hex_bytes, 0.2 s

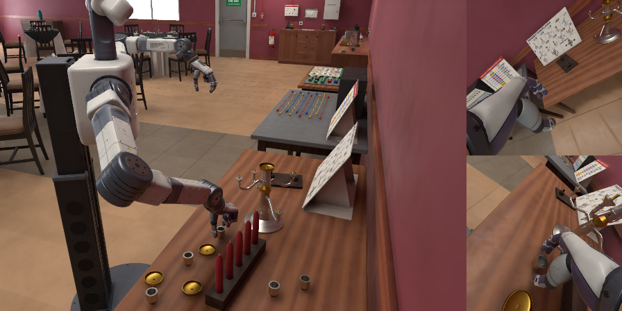R -32 728 1031, 0 100 0, 48 0 88, 57, tips 15 11 124, 24 83 126, 6 83 125, -10 40 66, -21 39 60. L -134 396 1699, 0 100 0, -97 0 24, 55, tips 15 -12 125, 24 -82 125, 6 -82 126, -10 -40 66, -21 -39 59. Base. Camera 769, 1 40 92, 100 -2 0

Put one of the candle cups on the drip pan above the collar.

80280E8368008008006688008008008008008008008008008008008008008008008008008008008008006C7800800800800800800800800800800800800800800800800800800
